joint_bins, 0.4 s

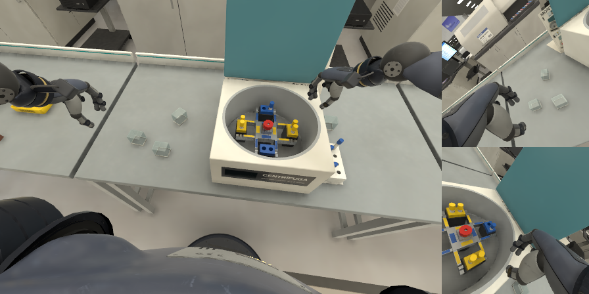R joints 98 50 -107 95 89 -41 10, 606 -194 241, 1 2 -100, 80 60 2, 29, tips 15 25 124, 24 69 126, 6 69 125, -10 40 66, -21 39 59. L joints 118 109 -111 135 65 -70 38, 380 420 279, 0 0 -100, -99 -15 0, 44, tips 15 -17 124, 24 -76 126, 7 -76 125, -10 -40 66, -21 -39 59. Torso joints 749. Base. Camera 117 15 665, 51 11 -85, 21 -98 0

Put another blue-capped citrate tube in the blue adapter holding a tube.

120 163 128 126 149 130 79 76 128 128 128 128 128 128 128 128 128 128 128 128 128 128 128 128 128 127 128 128 129 128 115 128 128 128 128 128 128 128 128 128 128 128 128 128 128 128 129 128 128 128
